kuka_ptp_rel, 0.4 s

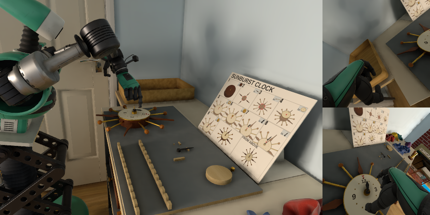R joints 134 9 -111 100 96 -97 150, 482 -3 120, 7 9 -99, 42 -91 -6, 55, tips 16 -1 124, 15 95 126, 6 43 73, -10 41 64, -22 40 58. L joints 139 95 -105 138 78 -80 44, 427 299 167, 0 1 -100, -100 0 0, 17, tips 17 -23 106, 17 -68 108, 6 -43 74, -10 -40 66, -22 -39 60. Torso joints 162. Base. Camera 291 -984 457, 30 89 -34, 95 -30 3

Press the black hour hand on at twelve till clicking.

R: PTP_REL {A1 2.61, A2 14.54, A3 -1.72, A4 17.39, A5 -17.76, A6 16.06, A7 -10.45}
R: GRIP(70.7)
R: SET_thumb({thumb_x -2.1, thumb_y -4.4, thumb_z -1.6})
R: SET_index({index_x 0.6, index_y 7.9, index_z -2.8})
R: SET_ring({ring_x 0.0, ring_y 0.1, ring_z 1.7})
L: PTP_REL {A1 -0.25, A2 -1.83, A3 -0.33, A4 -0.02, A5 -0.44, A6 0.11, A7 3.01}
L: GRIP(12.3)
L: SET_thumb({thumb_x -0.2, thumb_y 0.5, thumb_z 0.0})
L: SET_index({index_x 0.4, index_y 0.9, index_z -0.1})
L: SET_middle({middle_x -0.2, middle_y 0.1, middle_z -0.3})
L: SET_ring({ring_x 0.0, ring_y -0.1, ring_z 1.0})
L: SET_little({little_x 0.7, little_y 0.0, little_z 0.0})
